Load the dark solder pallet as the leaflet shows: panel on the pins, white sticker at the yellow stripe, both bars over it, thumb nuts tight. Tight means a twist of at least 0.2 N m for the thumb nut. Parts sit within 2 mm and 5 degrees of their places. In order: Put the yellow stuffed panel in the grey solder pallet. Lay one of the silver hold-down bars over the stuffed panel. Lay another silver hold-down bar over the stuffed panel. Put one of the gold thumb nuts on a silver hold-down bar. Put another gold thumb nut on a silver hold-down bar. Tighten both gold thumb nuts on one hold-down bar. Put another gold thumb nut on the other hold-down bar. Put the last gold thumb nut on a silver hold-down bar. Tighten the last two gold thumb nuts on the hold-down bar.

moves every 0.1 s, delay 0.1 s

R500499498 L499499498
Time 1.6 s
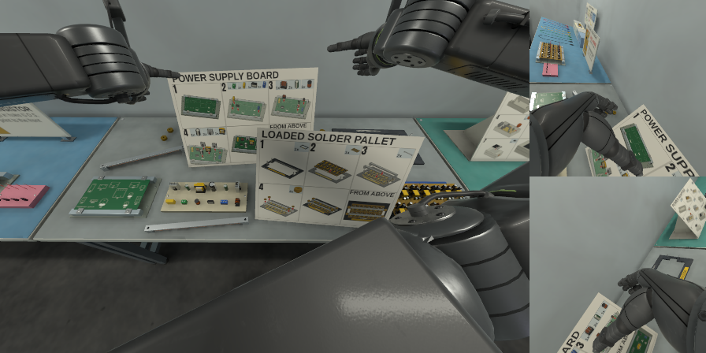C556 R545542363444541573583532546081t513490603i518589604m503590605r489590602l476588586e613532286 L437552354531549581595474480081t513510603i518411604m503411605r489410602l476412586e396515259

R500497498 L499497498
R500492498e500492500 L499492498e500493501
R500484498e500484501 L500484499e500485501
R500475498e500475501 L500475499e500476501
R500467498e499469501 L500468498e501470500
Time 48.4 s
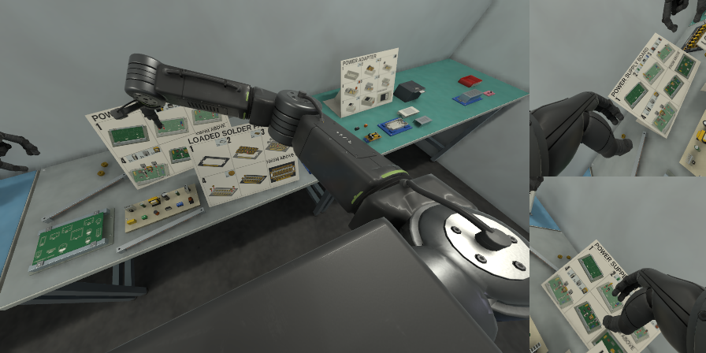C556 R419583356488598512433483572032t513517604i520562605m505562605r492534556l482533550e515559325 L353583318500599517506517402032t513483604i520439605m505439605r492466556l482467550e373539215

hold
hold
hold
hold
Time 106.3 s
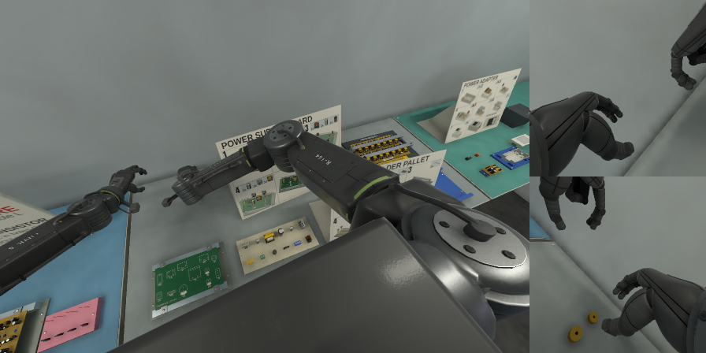C556 R428644340489597520455477586041t512512604i519566605m506566606r491534556l482533550e513576320 L390632335497587549506549413042t513488604i520433606m505433605r492466555l482467550e377574227

R500536499484505493500e487528477
R501522499490503496500e492519484 L502500500
Re497511491
hold
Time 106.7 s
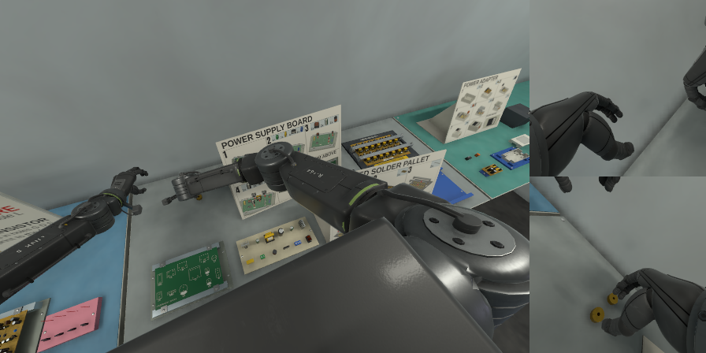C556 R427657339499600503459497591041t512512604i519566605m506566606r491534556l482533550e508584313 L390634335496587550506550414042t513488604i520433606m505433605r492466555l482467550e378576226

hold
L501499499
hold
hold
hold
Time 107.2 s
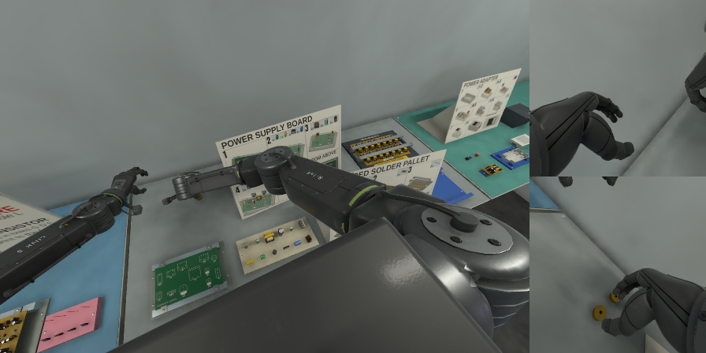C556 R427658339500600500459500591041t512512604i519566605m506566606r491534556l482533550e508586312 L390634335496586550506550414042t513488604i520433606m505433605r492466555l482467550e378576226

R501510500t500501500
R501520501e494516484
R501527501e493522478
R502527500e493522477
R503524499
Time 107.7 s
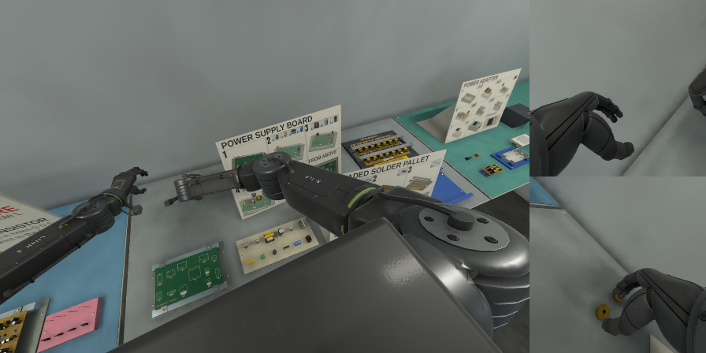C556 R427662339500600500459500591040t512513604i519566605m506566606r491534556l482533550e507589309 L390634335496586550506550414042t513488604i520433606m505433605r492466555l482467550e378576226

R503521499
R503514499
hold
hold
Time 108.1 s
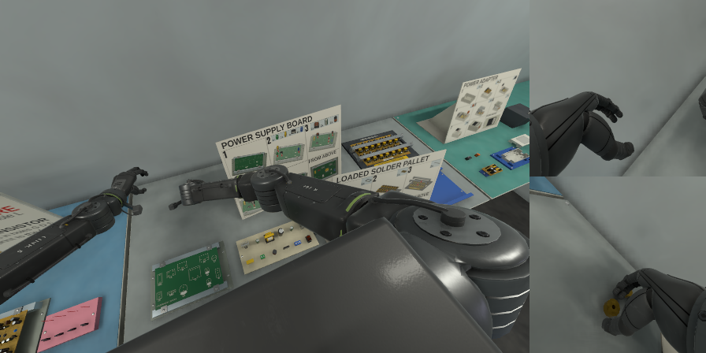C556 R427669339500600500459500591040t512513604i519566605m506566606r491534556l482533550e505594304 L390634335496586550506550414042t513488604i520433606m505433605r492466555l482467550e378576226

Rt500503500i500497500m500496500
Rt500505500i500495500m500494500
Ri500495500
R501499499t500504500i500495500m500494500
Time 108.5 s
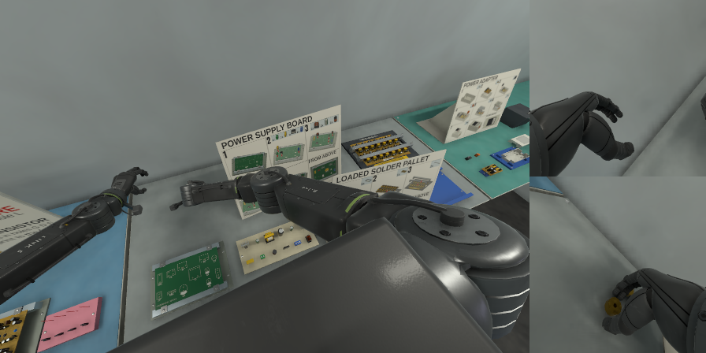C556 R427671340500600500459500591035t512515604i519563605m506563606r491534556l482533550e505594303 L390634335496586550506550414042t513488604i520433606m505433605r492466555l482467550e378576227

Rt500504500i500495500m500494500
Rt500504500i500495500m500494500
Rt500504500i500494500m500494500
Rt500504500i500494500m500499500
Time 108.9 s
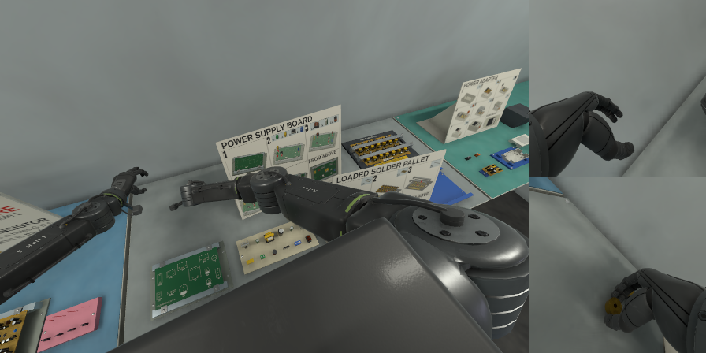C556 R427671339500600500459500591024t512520604i519557606m506556606r491534556l482533550e504594303 L390634335496586550506550414042t513488604i520433606m505433605r492466555l482467550e378576226

Rt500499500i500494500
Rt501511497i500495498m499493497r500500499l500500499
Rt502522493i499491496m499488495r500500497l500500498
Rt503523492l501500498
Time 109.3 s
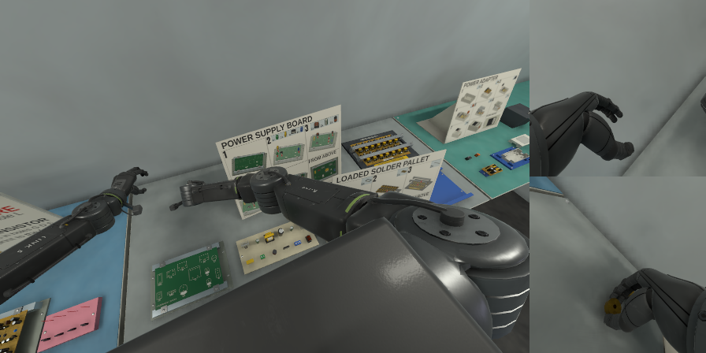C556 R427671339500600500459500591021t512520605i520553606m505554606r491534555l482533550e504594303 L390634335496586550506550414042t513488604i520433606m505433605r492466555l482467550e378576226

Rt502522493i498490497m500490496l501500498
Rr500500498l501501498
Ri498489497r500500498
Rr500500498l500500498
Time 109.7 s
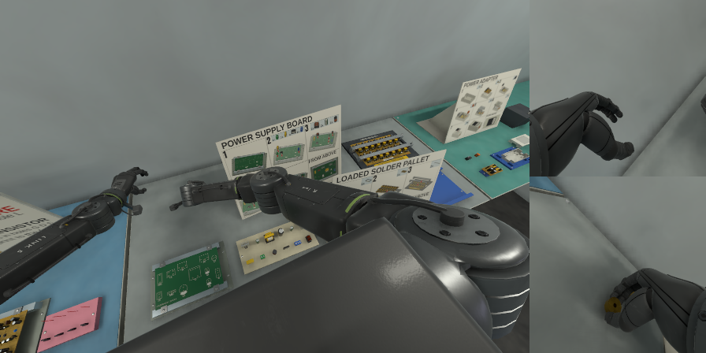C556 R427671339500600500459500591018t513522604i520554605m505553605r491534552l483533547e504594303 L390634335496586550506550414042t513488604i520433606m505433605r492466555l482467550e378576226

hold
Rr500500498l500500498
hold
R502497499
R503487499500498500500r500501498l500501499
R506475498500496500500
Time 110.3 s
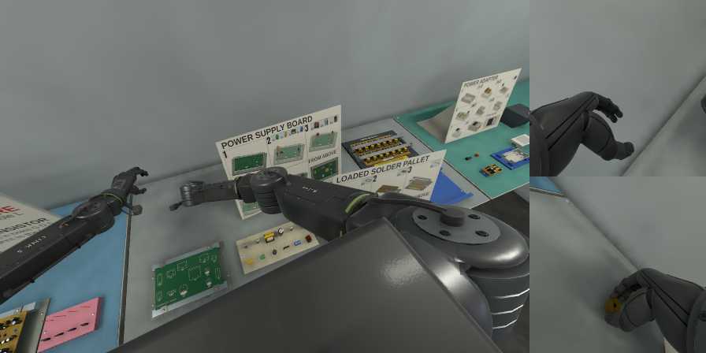C556 R427671339500600500459500591018t513522604i520554606m505553605r492534549l482534544e505594303 L390634335496586550506550414042t513488604i520433606m505433605r492466555l482467550e378576226

R515465495500490500500
R525458491500484500500t502522493i498488496m499489496r500501499l500501499
R531450490501480501500t502525491i498487495m499488495e555481542
R532443491501480501500t503528489i498485494m499486494r500501499e553474540 L504499501499500500500
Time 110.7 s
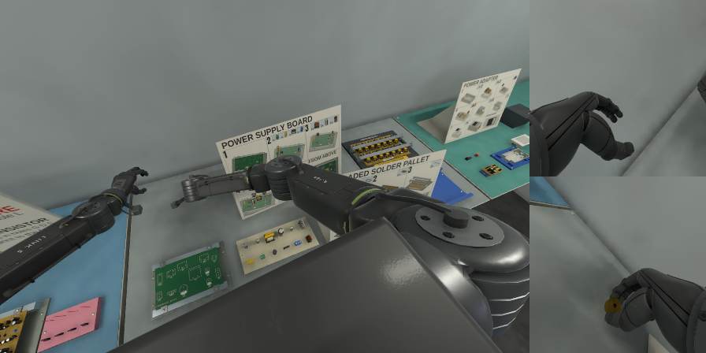C556 R430662338500600501452499588018t513522604i520554606m505553605r492535548l482535543e513592311 L390634335496586550506550414042t513488604i520433606m505433605r492466555l482467550e378576226

R525436496503485502500t503529488m500486493e543471533 L514501508496500499500
R518432501504490503500e533468527 L526504517491500499500
R511429506505494504500 L539510524486500499500
R508428509505496504500 L547517528481500499500
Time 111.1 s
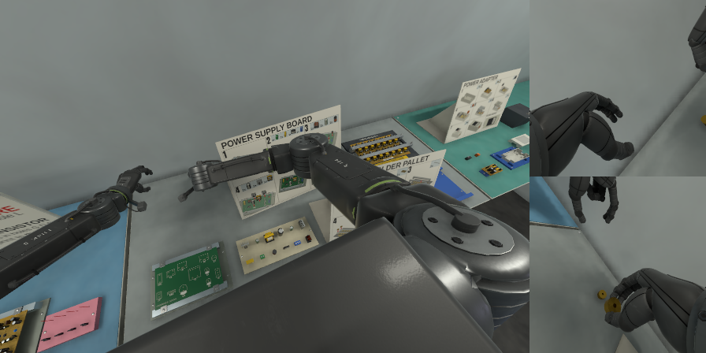C556 R438641337497600504437494578018t512522604i520553605m506552605r492536547l482535543e528584323 L394635338497589546507546411042t513488604i520433606m505433605r492466555l482467550e378575230

R507427510505497505500 L551525528479500499500e523481570
R507427509505497505500 L552530526478500499500e531484572
R506427509506498505500 L551534524478500500500e539488570
R507427509506498505500 L549537521479500500500e546492567
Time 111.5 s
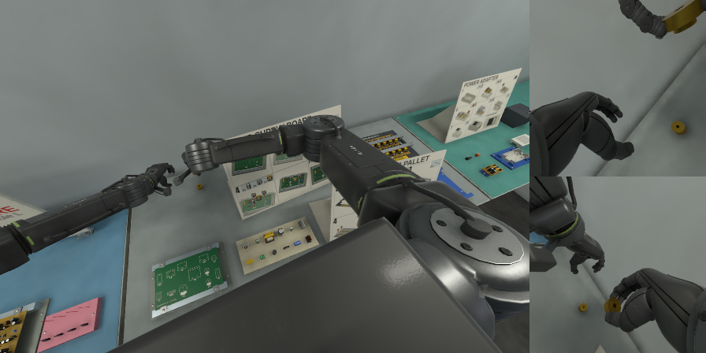C556 R439622340492599509435488575018t512523604i520553605m506552605r492536547l482535543e534575327 L407642345499596529507529404042t513488604i520433606m505433605r492466555l482467550e384570249

R510428509506498505500 L546538519480500500500
R517430510506497506500e523467509 L541536516482500499500
R528437511507496506500e535471507 L530525512487500500500
R541445512507496507500e549476504 L519514507
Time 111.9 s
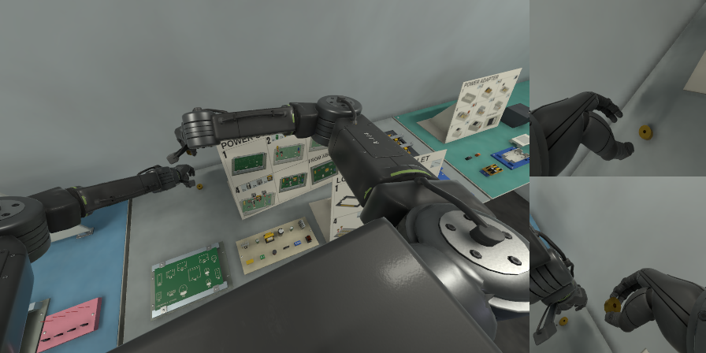C556 R442600343486598515434479573018t512523604i520553605m506552605r492536547l482535543e539565331 L421654350500600507507507401042t513488604i520433606m505433605r492466555l482467550e398568268

R553459512507495507500e563484499
R562472512507495507500e573492492 L504501499499500500500
R568484511507495507500e581497484
R572493511506495506500e583498476 L500499498
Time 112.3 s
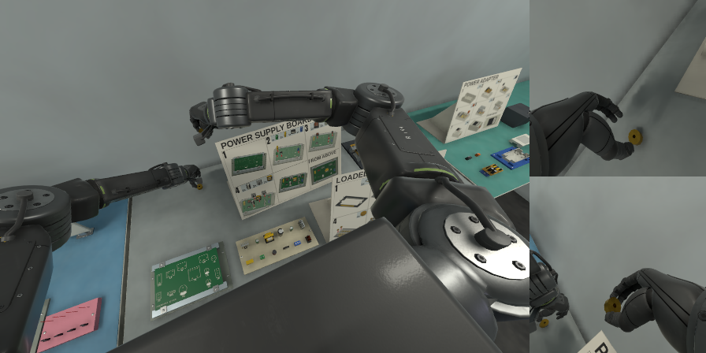C556 R458585348477595522433468567018t512522604i520553605m506552605r492536547l482535543e556558331 L426658352500600500507500400042t513488604i520433606m505433605r492466555l482467550e404568273

R573498511506495506500e584498468
R570500509505495505500e578496463
R552501506504496504500
hold
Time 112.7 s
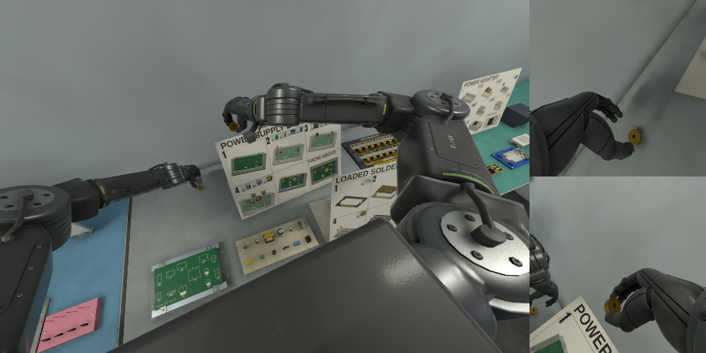C556 R479584351469591527432459561018t512522604i520553605m506552605r492536547l482535543e581558323 L425658352500600500507500400042t513488604i520433606m505433605r492466555l482467550e404568273

hold
hold
hold
hold
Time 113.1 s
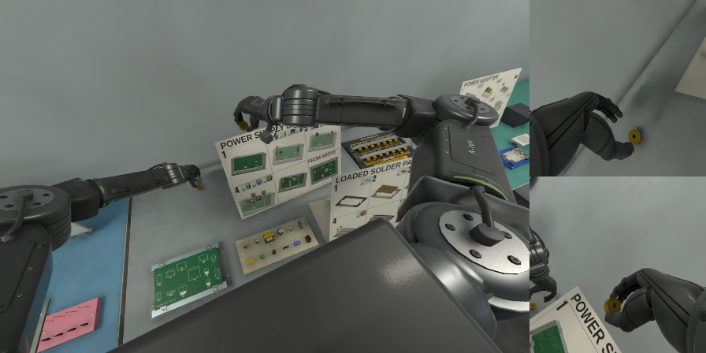C556 R484584352468590528431457559018t512522604i520553605m506552605r492536547l482535543e589557318 L425658352500600500507500400042t513488604i520433606m505433605r492466555l482467550e404568273

hold
hold
hold
R499499498 L499499498
hold
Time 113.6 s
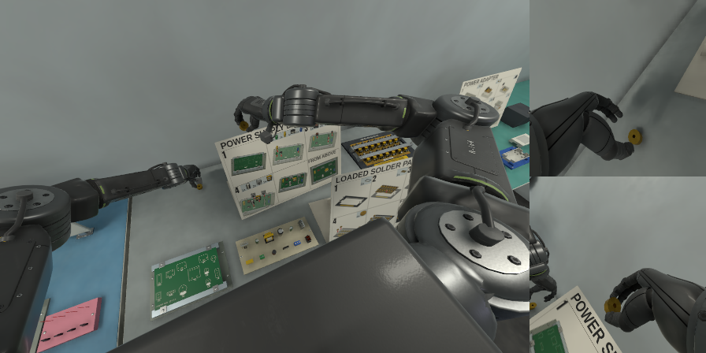C556 R484584352468590528431457559018t512522604i520553605m506552605r492536547l482535543e589557318 L425658352500600500507500400042t513488604i520433606m505433605r492466555l482467550e403568273

hold
hold
Rt504529488 L499510498t500499500i500501500m500501500
R499499498 L499521499
L499528499
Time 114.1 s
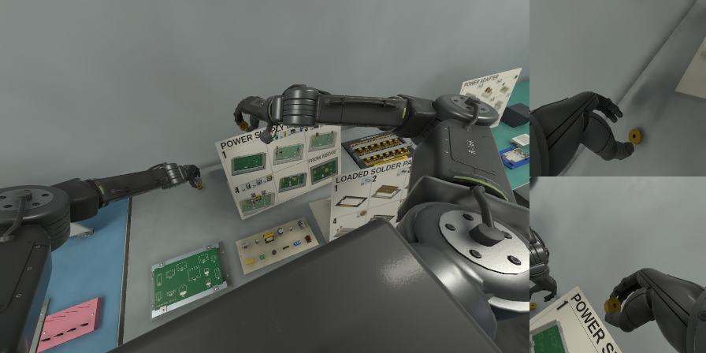C556 R484584352468591528431457559018t512522604i520553605m506552605r492536547l482535543e589557318 L425658352500600500507500400042t513488604i520433606m505433605r492466555l482467550e404568273

L499527499
L499524499
L499519498
L500513498
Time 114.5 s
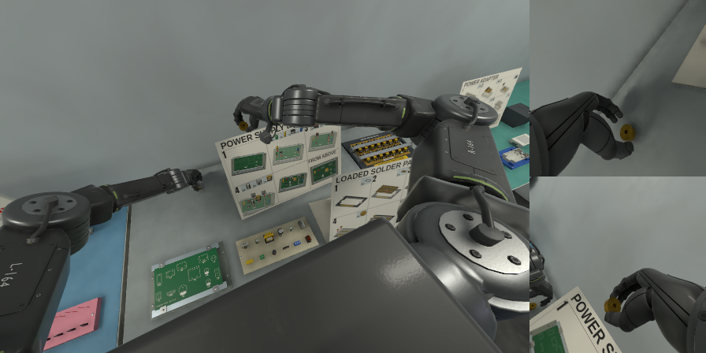C556 R484584352468591528431458559018t513522604i520553605m506552605r492536547l482535543e589557318 L425667352500600500507500400040t513487604i520434606m505434605r492466555l482467550e407575274

hold
hold
Lt500497500i500503500m500503500
Lt500495501i500506500m500505500
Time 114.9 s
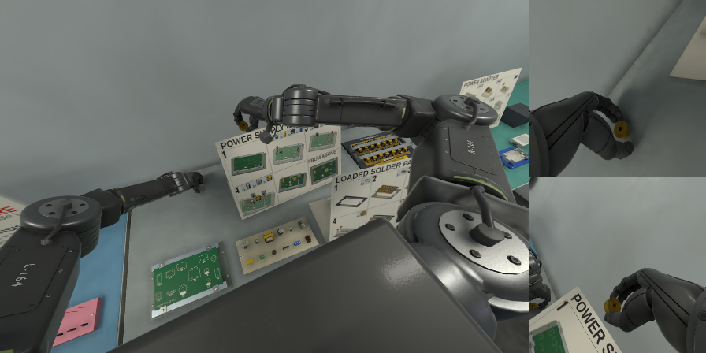C556 R484584352468591528431457559018t513522604i520553605m506552605r492536547l482535543e589557318 L425670352500600500507500400040t513487604i520434606m505434605r492466555l482467550e409578274

Lt500496500m500505500
Lt500496500i500506500m500505500
Lt500495500i500506500m500505500
Li500506500m500505500
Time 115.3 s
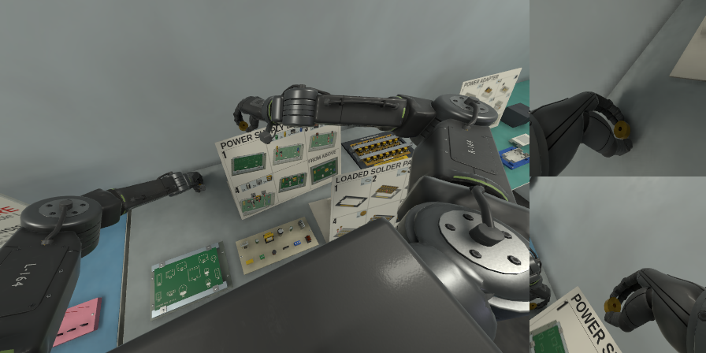C556 R484584352468591528431457559018t513522604i520553605m506552605r492536547l482535543e589557318 L425670352500600500507500400031t513483605i520440606m505439605r492466555l482467550e409578274

Lt500496500i500506500m500505500
Lt500500499i500502500m500506500
Lt500494499i499504499m500503499
Lt502482495i499508497m500506497r500500498l500499498
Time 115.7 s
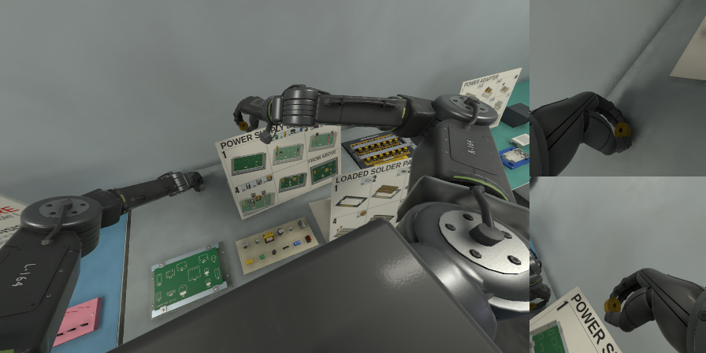C556 R484584352468591528431457559018t513522604i520553605m506552605r492536547l482535543e589557318 L425670352500600500507500400022t513480605i520445606m505445606r492466555l482467550e409578274

Lt503472490i498512495m499510494l501500498
Lt502478493i499510497m499508496r500500497l501500498
Lt502479493i498512496m499509496l501500498
Lt502479493i498513496m500510496r500500498l500500498
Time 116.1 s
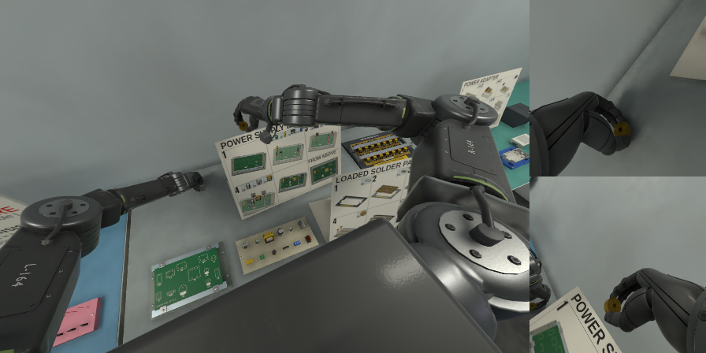C556 R484584352468591528431457559018t513522604i520553605m506552605r492536547l482535543e589557318 L425670352500600500507500400019t513477604i520446605m505446605r492466553l483467548e409578274

Lt502478493r500500498l500500498
Lt502477492r500500498l500500498
Lr500500498
Lt503476491i498514495r500500498l500499498
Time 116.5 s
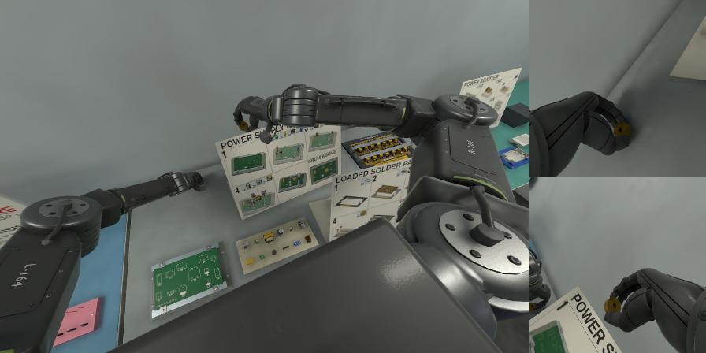C556 R484584352468591528431457559018t513522604i520553605m506552605r492536547l482535543e589557318 L425670352500600500507500400019t512477604i520446605m505446605r492466551l482467546e409578274

Lm500511496r500499498
R502499501 L500497498t503475490
R510498513497502497500 L500483498t503475490m500512495r500499499l500499499
R519498528494504493500 L500465498t503474490i497515494r500499499e483474499
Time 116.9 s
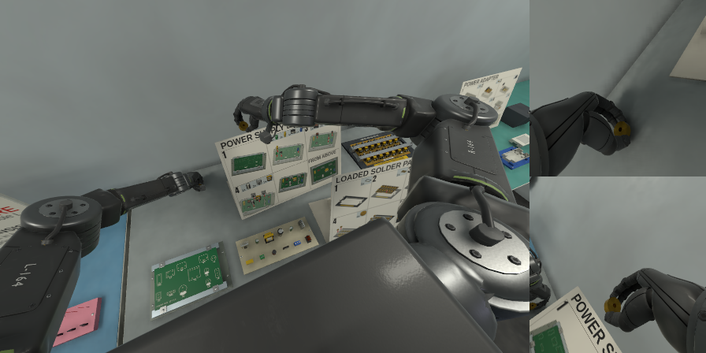C556 R484584352468591528431457559018t513522604i520553605m506552605r492536547l482535543e589557318 L425670352500600500507500400018t512477604i521446605m505445605r492466548l482466544e409578274

R529498543490506489500 L500447497502500500500e474462496
R535498551489507487500i497485494m499487494 L502436495503500500500t504473489m499513494e471456493
R536497551488507488500 L505432488504500500500t504472489i496515495m499514494r499499499e468455487
R532497545490506490500 L509431481504500500500e468456482
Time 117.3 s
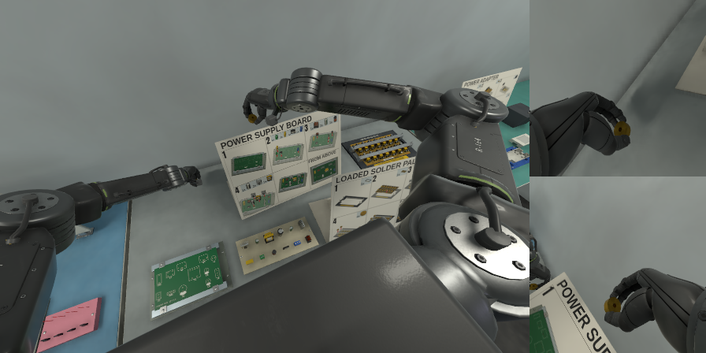C556 R491584363478595521431469566018t513522604i520553605m506552605r492536547l482535543e590554318 L425658352500600502507502400018t512477604i522447605m505445605r492465548l482465543e402569272

R522498530493504493500 L513432475504501500500i496515494e471458481
R512498516 L514432471503501500500
L515433470503501500500
L515434469503501500500
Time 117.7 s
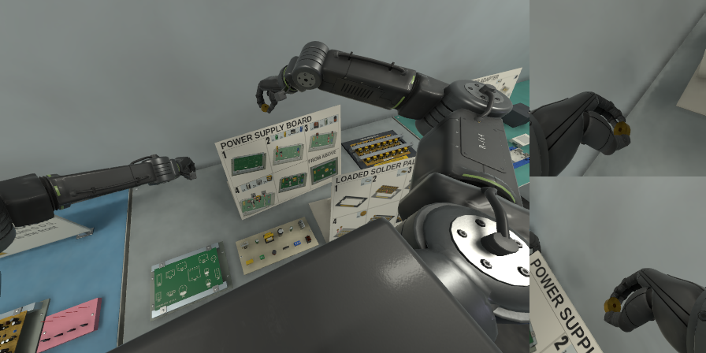C556 R500584374486598513432481571018t513522604i519553605m506552605r492536547l482535543e589551318 L427639347499600506507506400018t513476604i520446605m505446605r491464547l482465543e393556266

L516434469504501500500e484463479
L516434469
L516434469503500500500
L515434469503500500500
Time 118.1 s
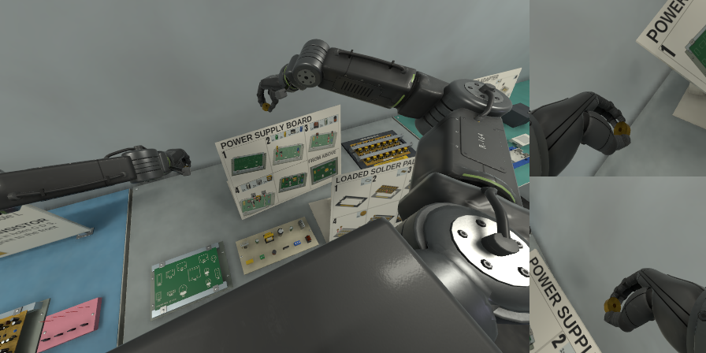C556 R500584375487598513432482572018t513522604i519553605m506552605r492536547l482535543e589551319 L432619339499599510507511401018t513477604i520446605m505446605r491464547l482465543e387544259

L515434469504501500500e492466477
L515436470504501500500e495465478
L514442472e497467480
L512450476502500500500e499472483
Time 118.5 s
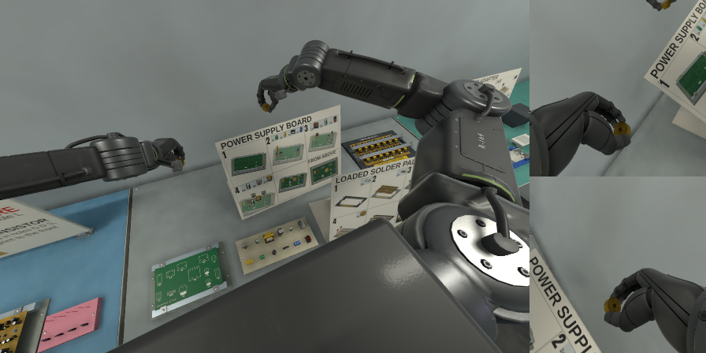C556 R500584375488598513432482572018t513522604i519553605m506552605r492536547l482535543e589551319 L437597329499599515506516401018t513477604i520446605m505446605r491464547l482465543e383534252

L508466483501500500500
L505481490
hold
hold
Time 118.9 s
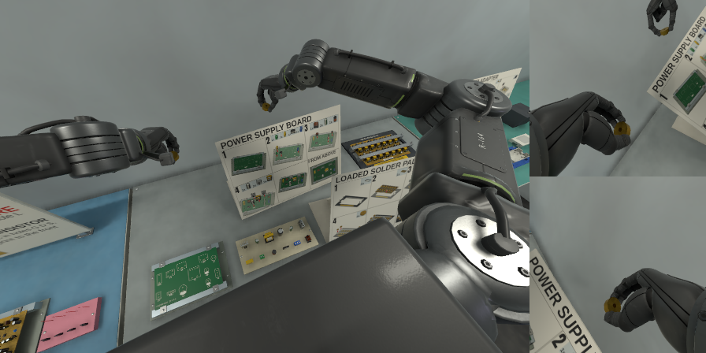C556 R500584375488598513433482572018t513522604i519553605m506552605r492536547l482535543e589551319 L440584323499598518506518402018t513477604i520446605m505446605r491464547l482465543e383527248

hold
hold
hold
B500497500
B500492499
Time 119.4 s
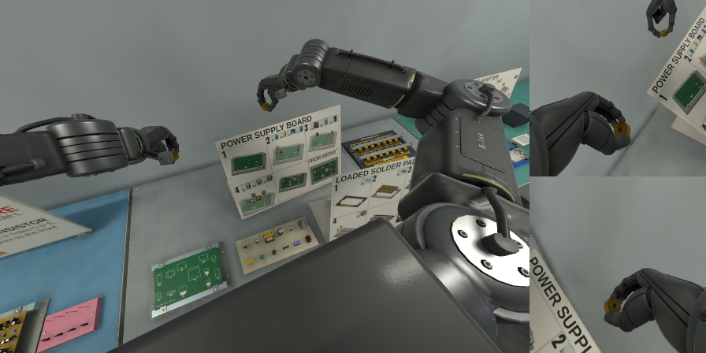C556 R500584375488598513433482572018t513522604i519553605m506552605r492536547l482535543e589551319 L440583323499598517506517402018t513477604i520446605m505446605r491464547l482465543e383526247

Lt502472488i498517494m500513494 B500486498
B500480497
Rt502530488 B500473496
B501467495
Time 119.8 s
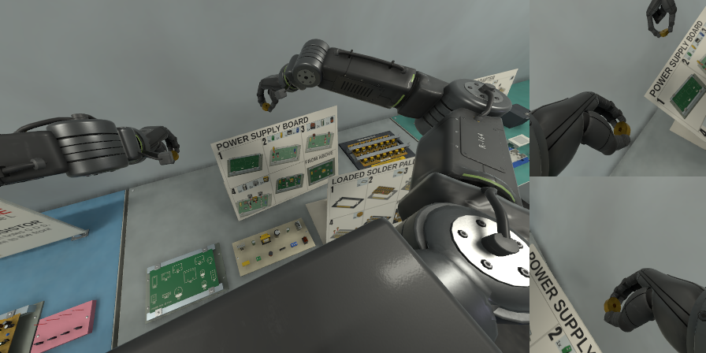C556 R501584375488598513432482572018t513522604i519553605m506552605r492536547l482535543e590551319 L441584323499598517506517402017t512476604i521447605m505446605r491464547l482465543e384526248

B501462495
B500458494
B500453494
B500448493
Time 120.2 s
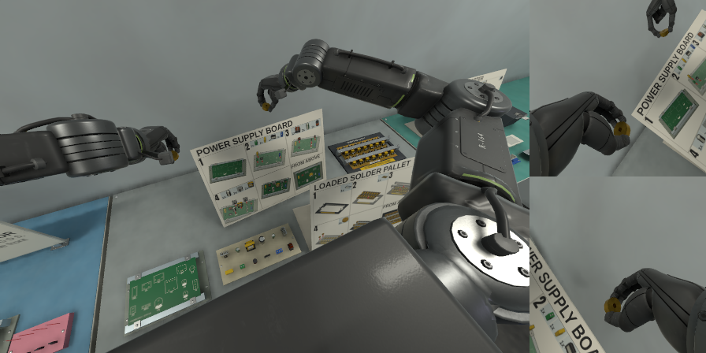C556 R500584375488598513433482572018t513522604i519553605m506552605r492536547l482535543e589551319 L440584323499598517506517402017t512476604i521447605m505446605r491464547l482465543e384526247

B501444492
B500440491
B500437491
B500434491
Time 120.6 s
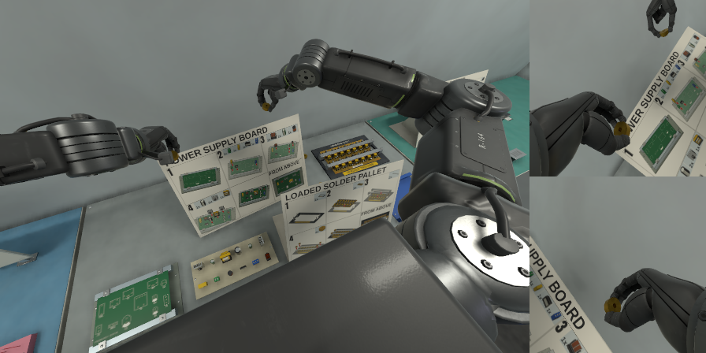C556 R500584375488598513433482572018t513522604i519553605m506552605r492536547l482535543e589551319 L440583323499598517506517402017t512476604i521447605m505446605r491464547l482465543e384526248

B501432491
B501430491
L500499499 B500429490
B500428490
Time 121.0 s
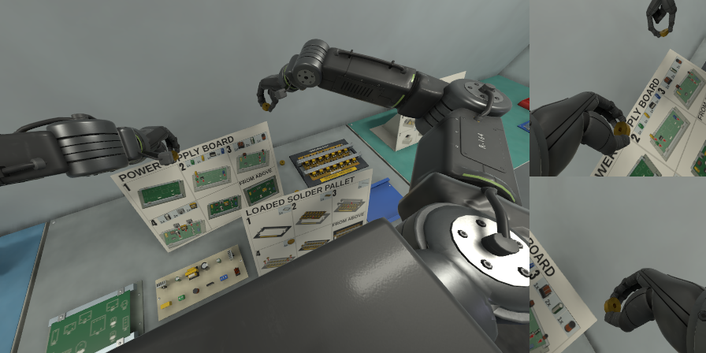C556 R500584375488598513433482572018t513522604i519553605m506552605r492536547l482535543e589551319 L440583323499598517506517402017t512476604i521447605m505446605r491464547l482465543e383526248

B500428490
B501429490
B500430490
B500431490
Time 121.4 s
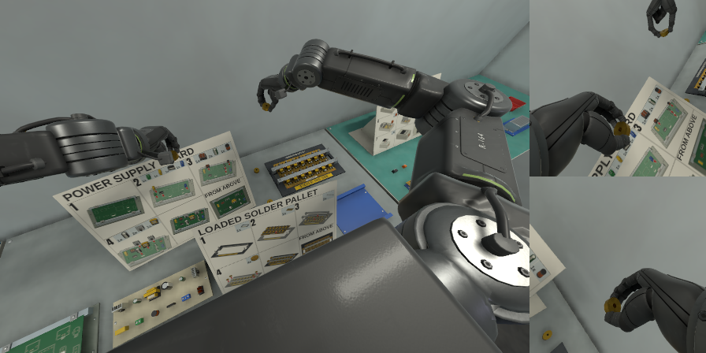C556 R500584375488598513433482572018t513522604i519553605m506552605r492536547l482535543e592551320 L440583323499598517506517402017t512476604i521447605m505446605r491464547l482465543e386526249

B500433491
B501436491
Lt504472488i496517493 B501438492
Ri499486495 B501442492
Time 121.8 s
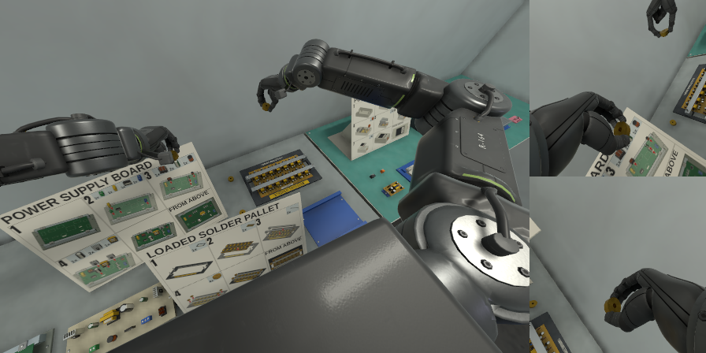C556 R500584375487598513433482572018t513522604i519553605m506552605r492536547l482535543e588551319 L440583323499598517506517402017t512476604i521447605m505446605r491464547l482465543e383526247

B500446493
B500451493
B500455494
B500460494
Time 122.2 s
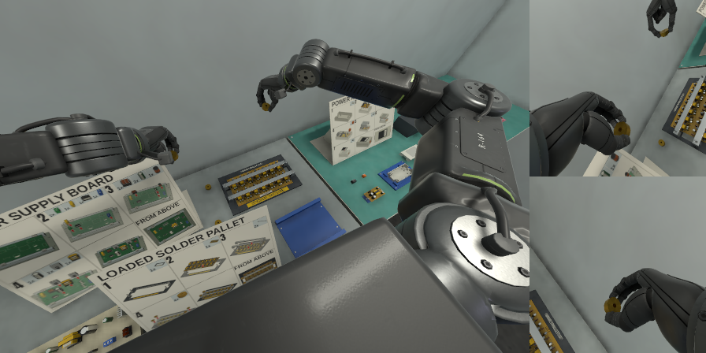C556 R500584375487598513433482572017t512523604i521553605m506552605r492536547l482535543e588551318 L440583323499599517506517402017t512476604i521447605m505446605r491464547l482465543e382526247

B500465495
B501471496
B501477497
B500483498
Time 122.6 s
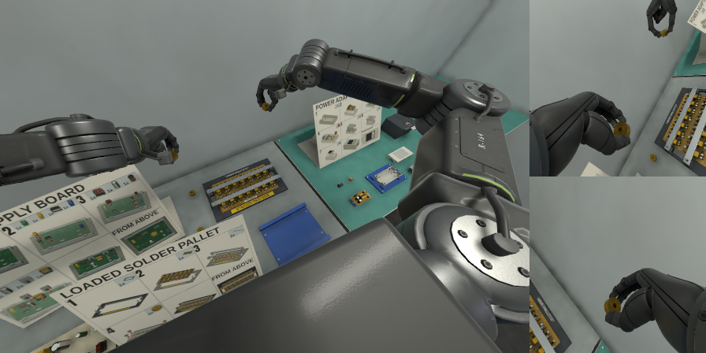C556 R500584375487598513433482572017t512523604i521553605m506552605r492536547l482535543e588551319 L440583323499598517506517402017t512476604i521447605m505446605r491464547l482465543e382526247

B500489498
hold
hold
Rt505530487i496486495
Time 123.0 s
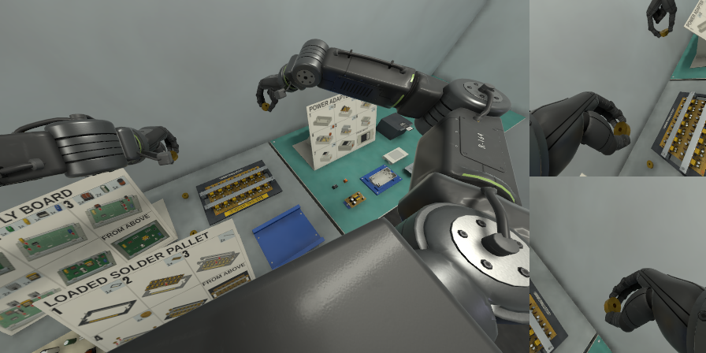C556 R500584375487598513433482572017t512523604i521553605m506552605r492536547l482535543e588551319 L440583323499598517506517402017t512476604i521447605m505446605r491464547l482465543e382526247

hold
L501499499
hold
hold
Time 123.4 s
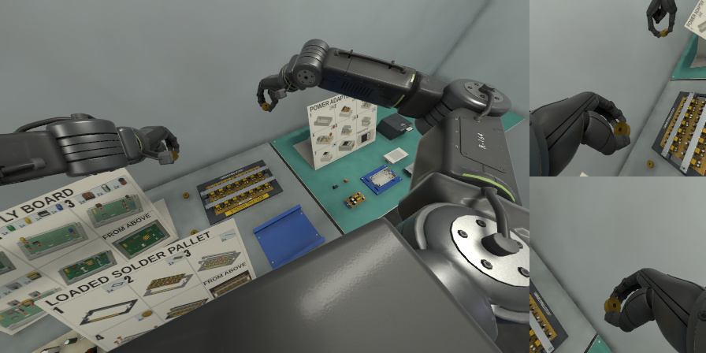C556 R500584375488598513433482572018t513523604i520554605m506552605r492536547l482535543e589551319 L440583323499598517506517402017t512476604i521447605m505446605r491464547l482465543e383526247

hold
hold
R506504487500492499500 L493501512499493500500
R512511476499484499500 L487503525498485500500
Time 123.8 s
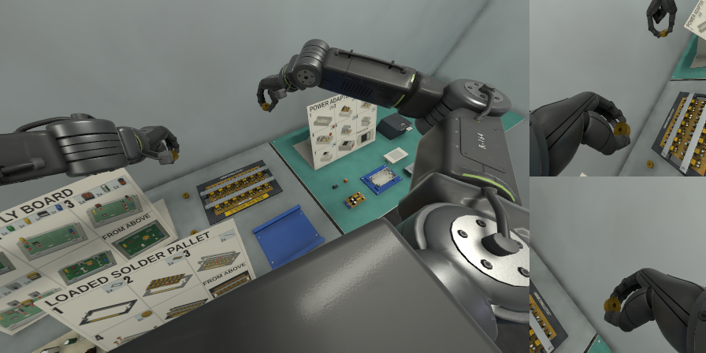C556 R500584375488598513433482572018t514523604i519554605m506552605r492536547l482535543e589551319 L440583323499598517506517402017t512476604i521447605m505446605r491464547l482465543e383526247

R516522470498478498500 L483509536498479500500
R515531472498475498500 L482515539498476500500e520506534
R512539477498474497500t502529488 L484524536498475499500e521509535
R508544483498473497500 L486533530498474499500
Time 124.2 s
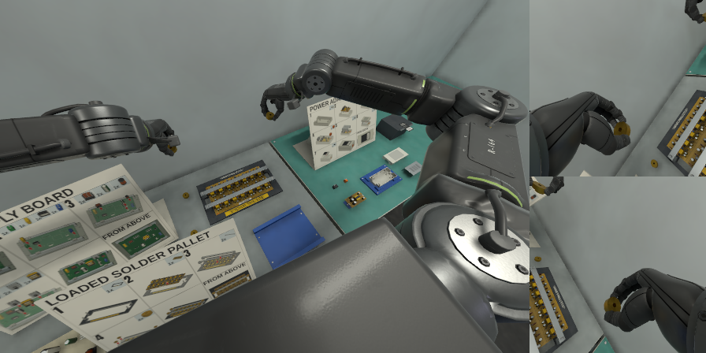C556 R504589368487599510420484558018t514523604i519554605m506552605r492536547l482535543e594552315 L436586332496599514523515404017t512476604i521447605m505446605r491464547l482465543e387527254

R505547488498473497500 L490541520498474499500e523517535
R503549491498473497500 L495546510498474499500e526514534
R502549493499473497500 L499549501498474499500e527513532
R502549494499473497500 L503549494498474499500e530509531
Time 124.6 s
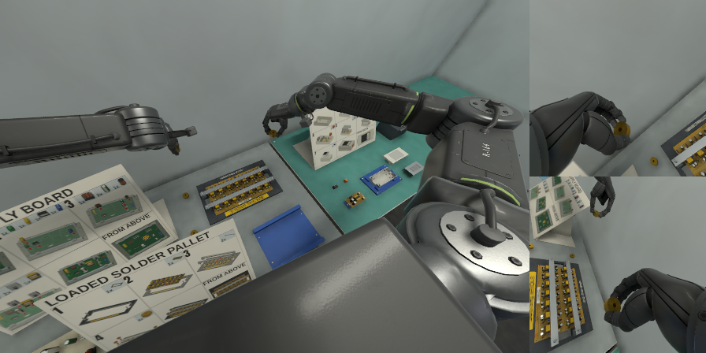C556 R506603364489599504406488533018t514523604i519554605m506552605r492536547l482535543e595556314 L432597340495599510549511413017t512476604i521447605m505446605r491464547l482465543e394531265

R501549495500473497500 L505549489498475499500t505472488i496518492e533506530
R501549496500474497500 L507548487498475499500e537505530
R501549496501474497500 L507548485498475499500e536510528
R501549496501474497500 L507547485499474498500e532519525
